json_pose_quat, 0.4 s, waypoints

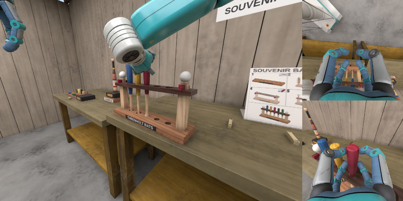R 635 -97 258, 91 -38 -19, -39 -60 -69, 38, tips 0 -26 123, 27 0 123, 0 25 123, -25 0 123. L 466 233 289, 3 -1 -100, -1 100 -1, 28, tips 0 20 123, 21 0 123, 0 -21 123, -21 0 123. Base. Head -12 15. Camera 169 -20 235, 94 -20 -26, -21 -98 0
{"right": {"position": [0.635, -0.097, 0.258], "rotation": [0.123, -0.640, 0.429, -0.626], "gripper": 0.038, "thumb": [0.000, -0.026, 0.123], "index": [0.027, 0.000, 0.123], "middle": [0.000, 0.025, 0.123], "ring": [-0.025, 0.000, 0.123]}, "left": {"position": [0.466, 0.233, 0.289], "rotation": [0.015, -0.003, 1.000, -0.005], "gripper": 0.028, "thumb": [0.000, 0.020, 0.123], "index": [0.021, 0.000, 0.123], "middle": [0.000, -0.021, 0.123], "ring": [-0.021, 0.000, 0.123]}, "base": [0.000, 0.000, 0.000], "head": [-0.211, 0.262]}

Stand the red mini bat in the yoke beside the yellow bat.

{"right": {"position": [0.635, -0.098, 0.247], "gripper": 0.023, "thumb": [0.000, -0.017, 0.120], "index": [0.013, 0.001, 0.118], "middle": [-0.003, 0.009, 0.116], "ring": [-0.010, 0.001, 0.116]}, "left": {"rotation": [0.014, -0.003, 1.000, -0.004], "index": [0.020, 0.000, 0.123]}}
